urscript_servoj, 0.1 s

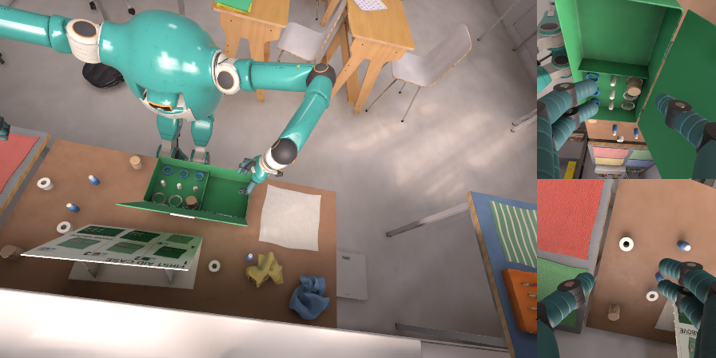R joints 112 102 -68 105 109 -101 -77, 446 -399 300, -2 0 -100, -33 94 0, 62, tips 0 -40 146, 12 39 146, -12 39 146. L joints 50 115 -24 110 -46 72 23, 421 348 251, 4 -41 -91, 100 9 0, 56, tips 0 37 146, 12 -36 147, -12 -36 147. Torso joints 384. Base. Camera 790 336 1028, -45 12 -89, -11 98 18
servoj([1.9512, 1.7719, -1.1906, 1.8308, 1.8963, -1.7569, -1.3459]) # right
rq_move(130) # right
set_thumb([0.000, -0.040, 0.146]) # right
set_index([0.012, 0.039, 0.146]) # right
set_middle([-0.012, 0.039, 0.146]) # right
servoj([0.8767, 1.9999, -0.4151, 1.9142, -0.8092, 1.2580, 0.4007]) # left
rq_move(143) # left
set_thumb([0.000, 0.037, 0.146]) # left
set_index([0.012, -0.036, 0.147]) # left
set_middle([-0.012, -0.036, 0.147]) # left
set_torso([0.384])
set_base([0.000, 0.000, 0.0000])

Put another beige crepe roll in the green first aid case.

set_index([0.012, 0.039, 0.147]) # right
set_middle([-0.012, 0.039, 0.147]) # right
set_base([-0.001, -0.023, -0.0002])
